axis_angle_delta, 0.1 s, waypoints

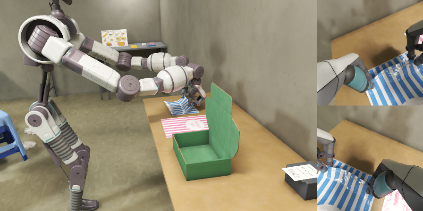R 831 -54 48, -49 19 -85, 87 2 -50, 0, tips 21 49 154, 25 66 155, 9 55 81. L 827 129 44, -49 -20 -85, -87 -1 50, 0, tips 21 -48 154, 25 -66 155, 9 -55 81. Base. Camera 432 -1623 666, 11 93 -36, 99 -14 -5

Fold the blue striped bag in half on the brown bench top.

right position: 0.0 0.0 -0.1; rotation: -0.45 -0.88 -0.18 0.3; gripper: 0.0; thumb: 0.1 0.6 -0.2; index: 0.1 -0.7 -0.2; middle: 0.0 -0.1 0.3
left position: 0.0 0.1 -0.1; rotation: 0.12 -0.97 0.23 0.5; gripper: 0.0; thumb: 0.1 -1.0 -0.3; index: 0.1 0.9 -0.3; middle: 0.0 0.0 0.0
base: 0.0 0.0 0.0
